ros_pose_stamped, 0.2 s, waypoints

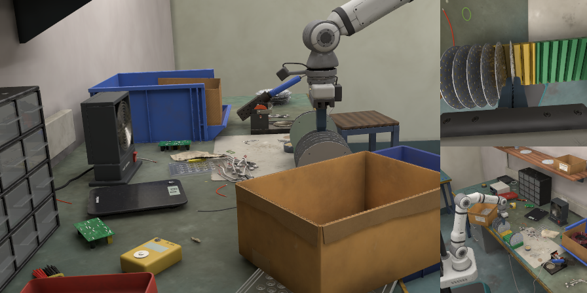R 476 203 889, 0 -2 -100, 29 -96 2, 1. Camera 250 1390 1201, 36 -89 -27, -93 -36 -5
pose: {position: {x: 0.4760, y: 0.2031, z: 0.8888}, orientation: {x: 0.989, y: 0.149, z: 0.000, w: 0.009}}
gripper: {position: 0.0006}

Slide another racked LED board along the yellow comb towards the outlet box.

pose: {position: {x: 0.4758, y: 0.2030, z: 0.8886}, orientation: {x: 0.989, y: 0.149, z: 0.000, w: 0.008}}
gripper: {position: 0.0004}
